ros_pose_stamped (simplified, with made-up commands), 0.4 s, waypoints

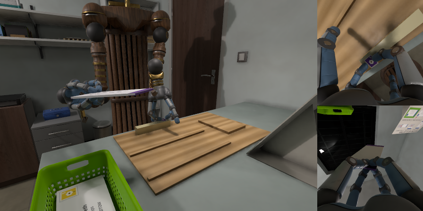R 732 -285 234, 87 47 14, -42 57 70, 6, tips 0 -13 177, 11 -3 176, -1 12 177, -12 2 177. L 617 24 45, 25 4 -97, 18 -98 0, 23, tips 0 21 162, 116 0 176, 0 -22 162, -117 0 176. Base. Camera 1309 -275 330, -90 35 -26, 37 93 -2
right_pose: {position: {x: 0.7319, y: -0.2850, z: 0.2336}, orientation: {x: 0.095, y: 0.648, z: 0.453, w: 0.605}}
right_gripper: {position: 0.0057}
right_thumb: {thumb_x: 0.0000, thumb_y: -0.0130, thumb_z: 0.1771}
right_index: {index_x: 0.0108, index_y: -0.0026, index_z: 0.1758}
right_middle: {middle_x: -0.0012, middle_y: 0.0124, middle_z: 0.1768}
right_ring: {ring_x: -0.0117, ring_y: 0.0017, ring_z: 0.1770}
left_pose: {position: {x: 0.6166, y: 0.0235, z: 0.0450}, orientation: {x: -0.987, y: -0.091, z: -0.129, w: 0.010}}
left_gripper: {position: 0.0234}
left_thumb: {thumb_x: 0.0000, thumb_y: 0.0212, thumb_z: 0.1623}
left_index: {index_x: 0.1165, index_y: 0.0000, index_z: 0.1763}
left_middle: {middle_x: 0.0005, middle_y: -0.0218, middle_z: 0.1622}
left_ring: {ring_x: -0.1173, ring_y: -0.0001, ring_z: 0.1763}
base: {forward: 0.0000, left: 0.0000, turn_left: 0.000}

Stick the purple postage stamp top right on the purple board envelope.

right_pose: {position: {x: 0.7321, y: -0.2850, z: 0.2337}, orientation: {x: 0.095, y: 0.647, z: 0.453, w: 0.606}}
right_gripper: {position: 0.0000}
right_thumb: {thumb_x: -0.0060, thumb_y: 0.0180, thumb_z: 0.1522}
right_index: {index_x: -0.0212, index_y: 0.0193, index_z: 0.1496}
right_middle: {middle_x: 0.0067, middle_y: -0.0287, middle_z: 0.1408}
right_ring: {ring_x: 0.0273, ring_y: -0.0193, ring_z: 0.1420}
left_pose: {position: {x: 0.6183, y: 0.0246, z: 0.0677}, orientation: {x: -0.987, y: -0.092, z: -0.134, w: 0.010}}
left_gripper: {position: 0.0085}
left_thumb: {thumb_x: 0.0000, thumb_y: 0.0183, thumb_z: 0.1609}
left_index: {index_x: 0.1226, index_y: 0.0000, index_z: 0.1735}
left_middle: {middle_x: 0.0009, middle_y: -0.0188, middle_z: 0.1612}
left_ring: {ring_x: -0.1226, ring_y: -0.0001, ring_z: 0.1739}
base: {forward: 0.0000, left: 0.0001, turn_left: 0.000}
